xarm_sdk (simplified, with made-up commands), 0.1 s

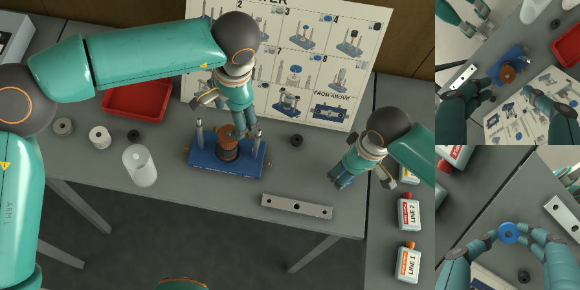R 469 -313 38, 0 1 -100, -65 76 0, 30, tips 0 -24 145, 12 23 147, -12 23 147. L 493 -41 199, 0 1 -100, 76 65 0, 52, tips 0 35 145, 12 -34 147, -12 -34 146. Base. Camera 116 -65 905, 40 5 -91, 13 -99 0
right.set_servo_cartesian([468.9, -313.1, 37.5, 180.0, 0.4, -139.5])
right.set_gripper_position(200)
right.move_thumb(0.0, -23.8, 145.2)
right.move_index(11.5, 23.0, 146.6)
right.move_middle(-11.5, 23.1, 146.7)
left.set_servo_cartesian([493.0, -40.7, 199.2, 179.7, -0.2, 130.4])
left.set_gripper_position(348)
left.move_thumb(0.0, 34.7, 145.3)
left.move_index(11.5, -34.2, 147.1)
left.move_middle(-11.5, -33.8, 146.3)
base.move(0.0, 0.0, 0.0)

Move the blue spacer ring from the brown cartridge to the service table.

right.set_servo_cartesian([468.7, -312.2, 32.6, 180.1, -0.3, -139.5])
right.set_gripper_position(102)
right.move_thumb(0.0, -17.8, 143.7)
right.move_index(11.5, 18.2, 145.6)
right.move_middle(-11.5, 17.2, 145.4)
left.set_servo_cartesian([493.0, -40.7, 194.2, 179.7, -0.2, 130.4])
left.set_gripper_position(352)
left.move_thumb(0.0, 35.6, 145.3)
left.move_index(11.5, -34.1, 147.2)
left.move_middle(-11.5, -34.7, 146.3)
base.move(0.1, 0.0, 0.0)
